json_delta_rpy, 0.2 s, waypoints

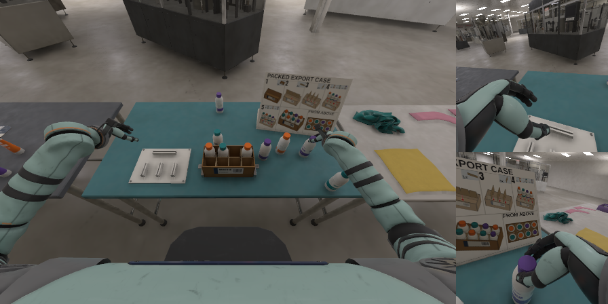R 532 -394 125, 50 29 -81, 50 -87 0, 27, tips 13 17 105, 20 57 106, 5 57 106. L 448 349 242, 39 -43 -82, -74 -67 0, 44, tips 13 -11 105, 20 -67 105, 5 -68 105. Base. Head 0 53. Camera 70 0 649, 59 0 -81, 0 -100 0

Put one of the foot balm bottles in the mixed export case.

{"right": {"position": {"x": -0.1, "y": 0.2, "z": -0.2}, "grip": 0.13, "thumb": {"thumb_x": 1.0, "thumb_y": 16.0, "thumb_z": -4.0}, "index": {"index_x": -1.0, "index_y": -7.0, "index_z": -2.0}, "middle": {"middle_x": 0.0, "middle_y": -4.0, "middle_z": -2.0}}, "left": {"position": {"x": -0.1, "y": -0.1, "z": 0.0}, "rotation": {"roll": -0.1, "pitch": -0.1, "yaw": 0.0}, "grip": 0.55, "thumb": {"thumb_x": 0.1, "thumb_y": 0.3, "thumb_z": 0.0}, "index": {"index_x": 0.0, "index_y": -0.2, "index_z": 0.0}, "middle": {"middle_x": 0.0, "middle_y": -0.1, "middle_z": 0.0}}, "base": {"forward": -0.2, "left": 0.1, "turn_left": 0.0}}
